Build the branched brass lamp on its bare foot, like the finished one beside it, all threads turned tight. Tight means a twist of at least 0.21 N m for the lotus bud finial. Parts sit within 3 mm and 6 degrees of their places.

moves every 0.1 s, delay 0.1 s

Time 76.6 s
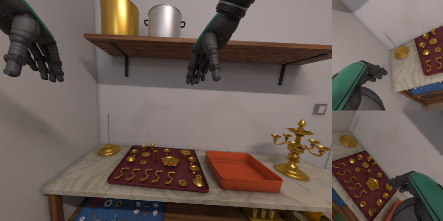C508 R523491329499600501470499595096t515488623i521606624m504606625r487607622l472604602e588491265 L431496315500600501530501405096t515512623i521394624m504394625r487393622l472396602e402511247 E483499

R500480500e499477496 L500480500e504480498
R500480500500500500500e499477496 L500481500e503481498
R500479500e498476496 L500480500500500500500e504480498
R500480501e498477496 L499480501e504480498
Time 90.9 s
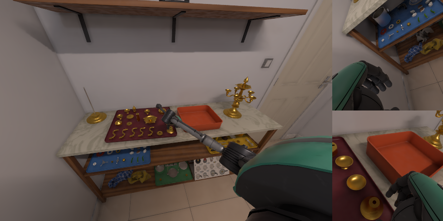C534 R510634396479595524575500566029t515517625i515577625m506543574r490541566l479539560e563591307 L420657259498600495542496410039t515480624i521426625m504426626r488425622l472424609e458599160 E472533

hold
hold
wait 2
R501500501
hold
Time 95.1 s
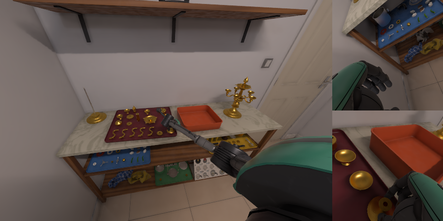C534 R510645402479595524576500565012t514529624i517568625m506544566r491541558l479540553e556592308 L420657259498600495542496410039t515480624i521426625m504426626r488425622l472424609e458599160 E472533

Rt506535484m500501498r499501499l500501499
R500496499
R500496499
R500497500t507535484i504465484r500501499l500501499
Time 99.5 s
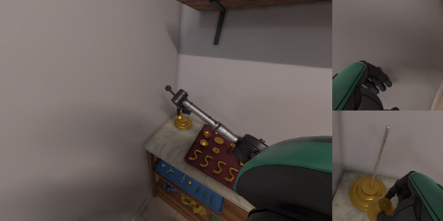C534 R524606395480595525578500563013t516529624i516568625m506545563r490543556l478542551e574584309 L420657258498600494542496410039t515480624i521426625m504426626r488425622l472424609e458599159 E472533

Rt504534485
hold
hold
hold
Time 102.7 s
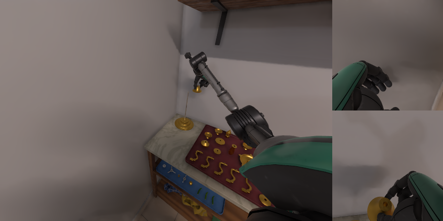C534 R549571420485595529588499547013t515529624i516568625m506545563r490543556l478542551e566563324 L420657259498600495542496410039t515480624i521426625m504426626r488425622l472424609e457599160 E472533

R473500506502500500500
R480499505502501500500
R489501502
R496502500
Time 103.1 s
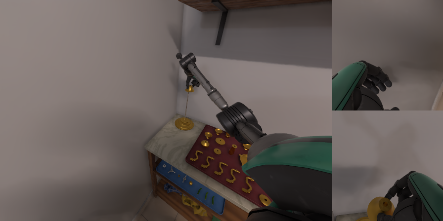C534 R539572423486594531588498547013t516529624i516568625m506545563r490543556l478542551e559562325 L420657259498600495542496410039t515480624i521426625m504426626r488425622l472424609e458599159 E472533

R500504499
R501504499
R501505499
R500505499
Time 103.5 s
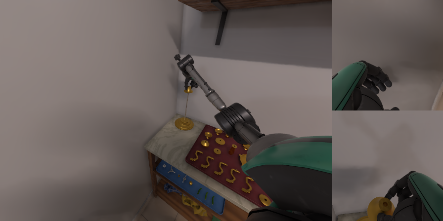C534 R537574423486594532589498546013t515529624i516568625m506545563r490543556l478542551e558563325 L420657259498600495542496410039t515480624i521426625m504426626r488425622l472424609e458599159 E472533

R500503499
R500500499
hold
hold
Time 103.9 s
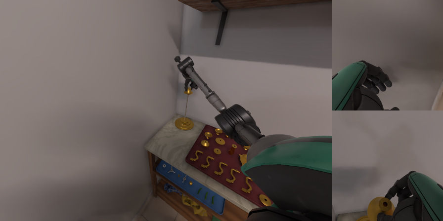C534 R538576423486594532589498546013t515529624i516568625m506545563r490543556l478542551e559564325 L420657259498600495542496410039t515480624i521426625m504426626r488425622l472424609e458599159 E472533

R500510499
R500521499
R500527500
R500527500
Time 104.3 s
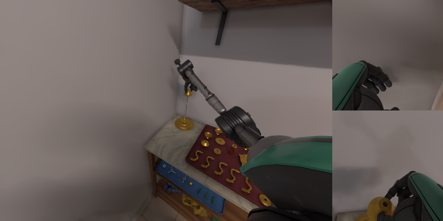C534 R538579423486594532589498546013t516529624i516568625m506545563r490543556l478542551e559566324 L420657259498600495542496410039t515480624i521426625m504426626r488425622l472424609e458599160 E472533

R500528499
R500527499
R499527499
R500527499
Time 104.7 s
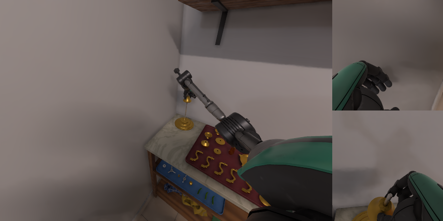C534 R538592423486594532589498546013t515529624i516568625m506545563r490543556l478542551e560571322 L420657259498600495542496410039t515480624i521426625m504426626r488425622l472424609e458599159 E472533

R500528499e503508496
R500528499e502507496
R500527499
R499526499500499500500
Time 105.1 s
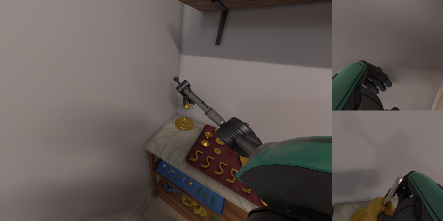C534 R538606423486594532589498546013t516529624i516568625m506545563r490543556l478542551e560575320 L420657259498600495542496410039t515480624i521426625m504426626r488425622l472424609e458599159 E472533

R500528499
R500527499
R500527499
R500527499
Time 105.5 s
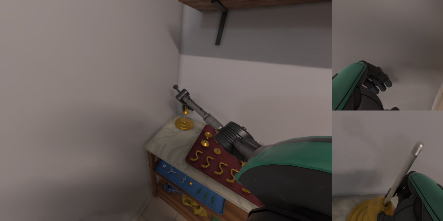C534 R538617423486594531588498547013t516529624i516568625m506545563r490543556l478542551e559578318 L420657259498600495542496410039t515480624i521426625m504426626r488425622l472424609e458599160 E472533

R499526500
R500525499
R500519499
R500513499
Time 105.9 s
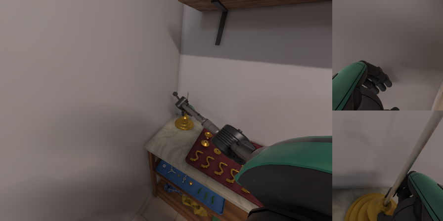C534 R538630423486594531588498547013t516529624i516568625m506545563r490543556l478542551e556581317 L420657259498600495542496410039t515480624i521426625m504426626r488425622l472424609e458599159 E472533

R500509500
R500507499
hold
R500500499
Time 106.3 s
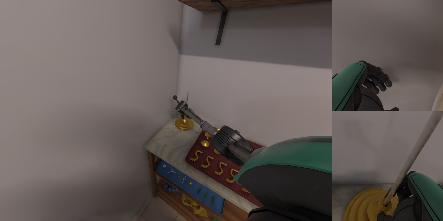C534 R538636423486594531588498547013t516529624i516568625m506545563r490543556l478542551e555581317 L420657259498600495542496410039t515480624i521426625m504426626r488425622l472424609e458599159 E472533

hold
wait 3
R499498498t503534485i506464484
R499498496
R499498492
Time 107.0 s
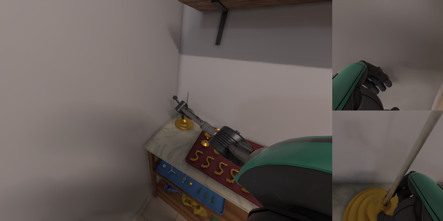C534 R538636423486594532588498547012t516529624i515568625m506545563r490543556l478542551e555582316 L420657259498600495542496410039t515480624i521426625m504426626r488425622l472424609e458599159 E472533

R498498488
R498498484t501532486i507463483
R497500482t499529487
R493502485t502518491i505473487e511506494
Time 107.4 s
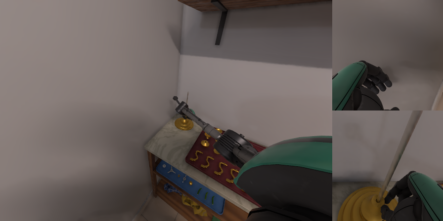C534 R538635419487594532589497546000t516548618i517556622m506545563r490543556l478542551e558584315 L420657259498600495542496410039t515480624i521426625m504426626r488425622l472424609e457599160 E472533

R497503488t502515493i504478489e511504495
R499502489t503516493i504477489
R499501489t499489506i498506503m500499512r500498510l501497509
R500499491t499491506i498505503
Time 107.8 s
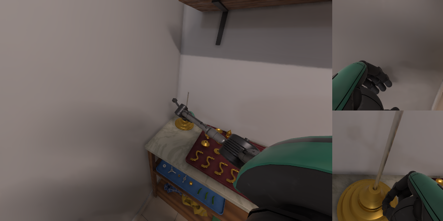C534 R537635413486594532588497547000t516547619i517555623m506544563r490542556l478542551e564586311 L420657258498600495542496410039t515480624i521426625m504426626r488425622l472424609e458599159 E472533

R500499495t499494505i499502502
Rt500501502i500499501
Rt500504500i500496500
R500500501500499500500t500495500i500501500
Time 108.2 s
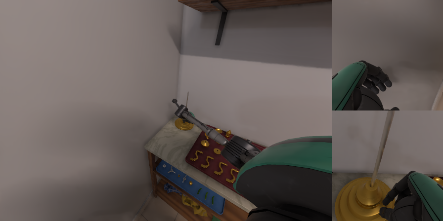C534 R536635412486594532588497547000t515540625i516559625m506543574r490541566l479539559e565587311 L420657259498600495542496410039t515480624i521426625m504426626r488425622l472424609e458599160 E472533

R502499502500495500500t500487500i499507500
R505499504500490500500t500482500i499513500
R507499507500485501500t500482500i499517500
R508499508500482501500t500484500i500516500
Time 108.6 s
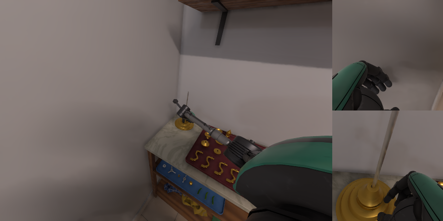C534 R538635413483594530583497555013t515527625i515567625m506544575r490541566l479539560e567587310 L420657259498600495542496410039t515480624i521426625m504426626r488425622l472424609e458599160 E472533

R508499508500481501500
R508499508500482501500i500505500
R508499508500482501500
R508499509500481501500t500499500
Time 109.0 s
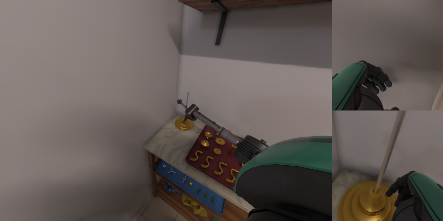C534 R540635416474594524565499576033t515514625i515580625m506544575r490541566l479539560e574585309 L420657259498600495542496410039t515480624i521426625m504426626r488425622l472424609e458599160 E472533

R508498509500481501500
R508498509500482501500
R508499509500482501500
R506499509500482501500
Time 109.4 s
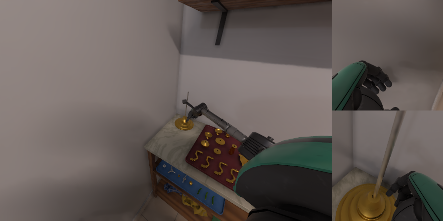C534 R543635420467593515542500591034t515513625i515580625m506544575r490541566l479539560e578581309 L420657259498600495542496410039t515480624i521426625m504426626r488425622l472424609e458599160 E472533

R502499509500485501500
R498501507500488500500
R492502505501493500500
R488503504500497500500
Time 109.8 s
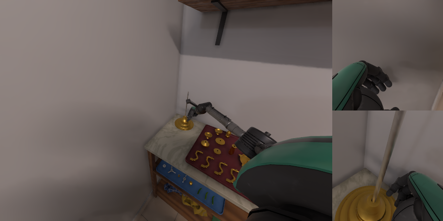C534 R544635423464593508522500597034t515513625i515580625m506544575r490541566l479539560e576579313 L420657259498600495542496410039t515480624i521426625m504426626r488425622l472424609e458599160 E472533

R487503503500499500500
R488502503
R492501502
hold
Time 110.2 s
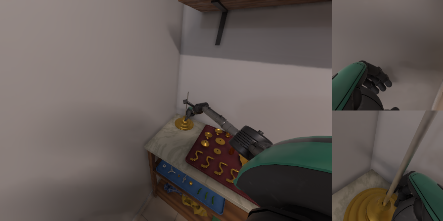C534 R538636424463593508521500598034t515513625i515580625m506544575r490541566l479539560e572579314 L420657259498600495542496410039t515480624i521426625m504426626r488425622l472424609e458599160 E472533

hold
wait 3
R500501500
hold
hold
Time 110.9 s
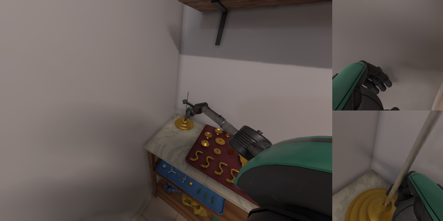C534 R538636424463593508521500598034t515513625i515580625m506544575r490541566l479539560e571579315 L420657259498600495542496410039t515480624i521426625m504426626r488425622l472424609e458599160 E472533

hold
Rt500505500i500495500
hold
Rt500505500i500495500
Rt500505500i500495500
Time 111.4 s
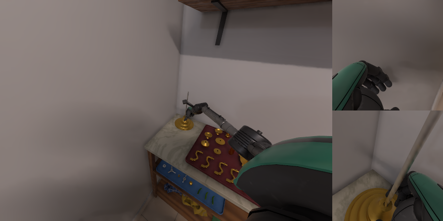C534 R538636424463593508521500598027t515517625i515576626m506544574r490541566l479539560e571579315 L420657259498600495542496410039t515480624i521426625m504426626r488425622l472424609e458599160 E472533

Rt500504500i500495500
Rt500504500i500495500
Rt500505500i500495500
Rt500505500i500494500
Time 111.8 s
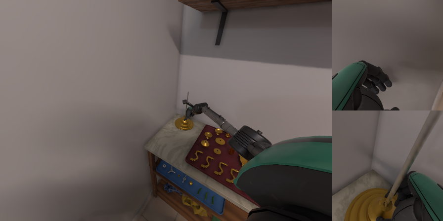C534 R538636424463593508521500598021t515522625i515571626m506544574r490541566l479539560e571579315 L420657259498600495542496410039t515480624i521426625m504426626r488425622l472424609e458599160 E472533

R500500500t500505500i500499500
Rt501508498i501492498m500500499
Rt502522493i503478493m500500497r500500498l500500498
Rt503534486i505466485r500500497
Rt504536484i506463483m500500497r500500497l501500497
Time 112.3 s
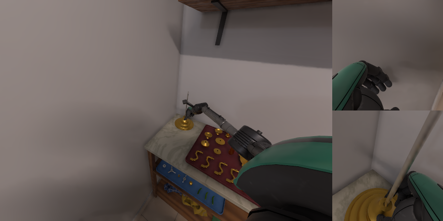C534 R538636424463593508521500598015t515526624i516568625m506544572r490541564l479539558e571579315 L420657259498600495542496410039t515480624i521426625m504426626r488425622l472424609e458599160 E472533

Rm500500497r500500497
Rt504536485m500500497r500500497l501501497
Rm500500497r500500497
Rm500500497r500500497l500500498
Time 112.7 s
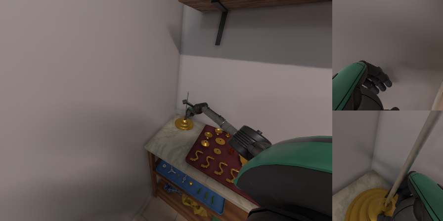C534 R538636424463593508521500598014t515527624i515568625m506544569r490541561l479540555e571579315 L420657259498600495542496410039t515480624i521426625m504426626r488425622l472424609e458599160 E472533

R500500499m500500497r500501497l500500498
R500499497
R499499495m500500497r500501498l500501498
R499499491
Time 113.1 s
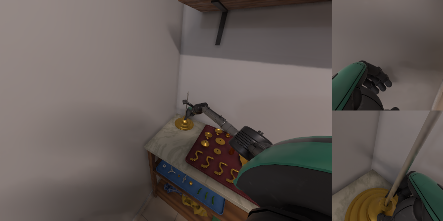C534 R538636424464593508521500598014t515528624i515568625m506544566r490541558l479540553e572579314 L420657259498600495542496410039t515480624i521426625m504426626r488425622l472424609e458599160 E472533

R498499487
R498500483t503531486m500501499r499501499l500501499
R497500481t502525489
R497500480
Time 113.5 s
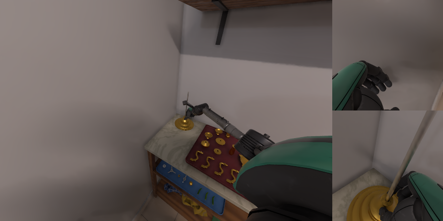C534 R538636420464593509521499598007t517540621i514580626m506544563r490542556l478541551e576580311 L420657258498600494542496410039t515480624i521426625m504426626r488425622l472424609e458599159 E472533

R497501479t501519490r500501500e516499491
R497501480i508449483
R496501481t501514492
R495501484t501510495
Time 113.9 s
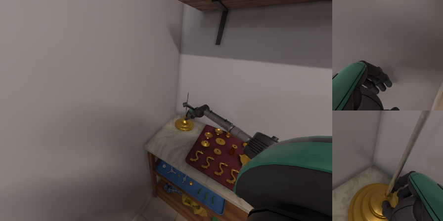C534 R538636415464593510522498598000t518551616i513586625m506545563r490543556l478541551e581580307 L420658258498600494542496410039t515480624i521426625m504426626r488425622l472424609e457599159 E472533

Rt500503499i509447484
R489501494t499496503i506467487
R495500501t500507498i505475488
Rt496484508i499506503m500499512r500497510l501498509
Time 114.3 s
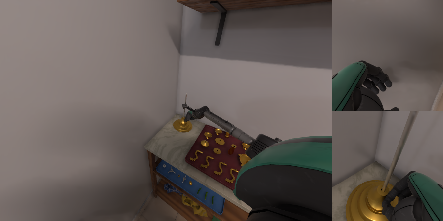C534 R537636413464593509522499598000t519550616i516556623m506545563r490543556l478541551e584581307 L420658259498600495542496410039t515480624i521426625m504426626r488425622l472424609e458599160 E472533

R501501501500500500500t495487508i499504503
Rt495489507i499502502
Rt498499502i500499501
Rt500504500i500498501
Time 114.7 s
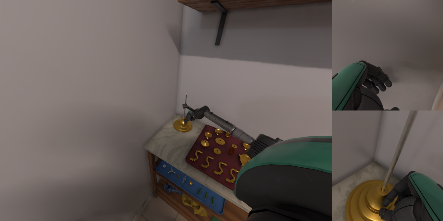C534 R537636412464593508522499598000t515538624i516555625m507543574r490540566l479539559e584581307 L420657259498600495542496410039t515480624i521426625m504426626r488425622l472424609e457599160 E472533

Rt500505500i500498501
Rt500501500i500500501
R500495499500500502500t500492500i499510500
R502488497501500504500t500488499i498516499
